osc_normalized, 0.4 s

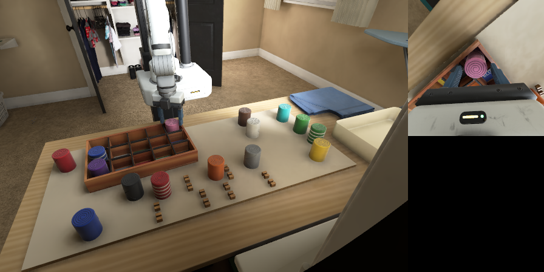R 377 -58 92, 0 1 -100, 56 83 0, 68. Base. Camera 1115 -190 559, -76 27 -59, 36 93 -2

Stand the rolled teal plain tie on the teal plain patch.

[0.045, 0.356, 0.337, 0.000, 0.000, 0.000, -0.23, 0.000, 0.000, 0.000]
